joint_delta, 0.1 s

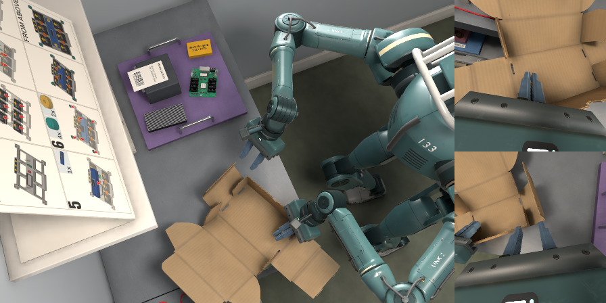R joints 86 38 -74 107 -112 83 45, 530 -101 963, 48 18 -86, 38 -92 2, 34. L joints 87 34 -100 117 -141 81 94, 509 106 856, 67 5 -74, 6 -100 -1, 2. Torso joints 306. Base. Camera 688 388 2301, -7 -37 -93, -95 30 -4

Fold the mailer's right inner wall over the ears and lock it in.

R523384483346579559424498 L499499497499494500501498 B500500500
